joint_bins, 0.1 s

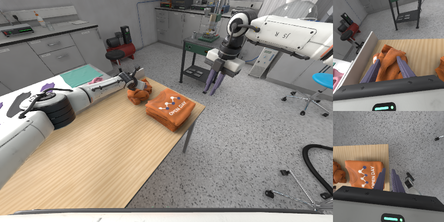R joints 103 34 -99 74 -79 87 -91, 570 -207 212, 5 6 -100, -76 -65 -8, 22. L joints 75 16 -93 41 53 -31 26, 808 180 76, 76 -7 -64, -27 -94 -22, 62. Torso joints 381. Base. Head 0 49. Camera 148 0 547, 66 0 -75, 0 -100 0

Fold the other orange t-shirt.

128 128 128 128 128 128 128 43 127 125 129 123 131 130 124 123 128 128 128 128 128 128
